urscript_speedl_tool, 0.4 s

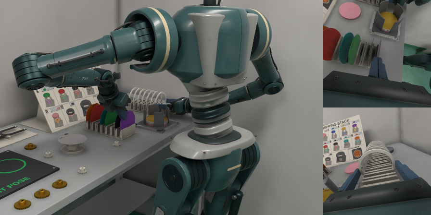R 23 480 1670, -86 10 50, 51 1 86, 98. L -128 442 1343, 31 80 51, 86 -1 -51, 0. Base. Camera 533, 1 29 96, 100 -4 0

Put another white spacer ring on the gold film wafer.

speedl(in_tool([0.033, 0.000, -0.004, 0.00, 0.00, 0.00]), a=5) # right
rq_move(37) # right
speedl(in_tool([0.018, 0.001, -0.024, 0.00, 0.00, 0.00]), a=5) # left
rq_move(255) # left
set_base([0.000, 0.000, 0.000])
